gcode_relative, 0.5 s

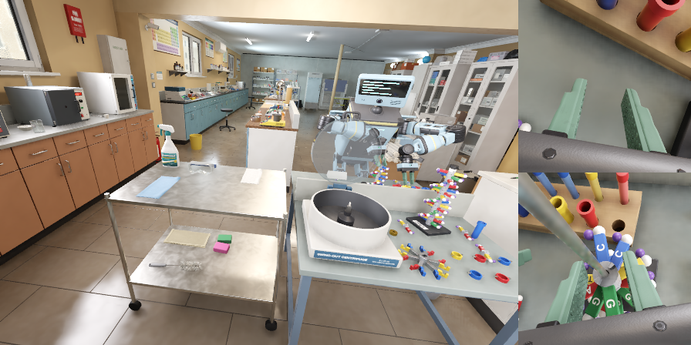R 502 -34 174, 63 26 -73, 38 -93 -1, 36. L 512 152 74, 47 12 -87, 24 -97 0, 36. Base. Camera 1830 -689 618, -91 -7 -40, -11 99 6

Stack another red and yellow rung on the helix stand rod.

T1 G91 G1 X-20.0 Y-9.9 Z29.4 A-0.5 B0.5 C0.0 S35.9
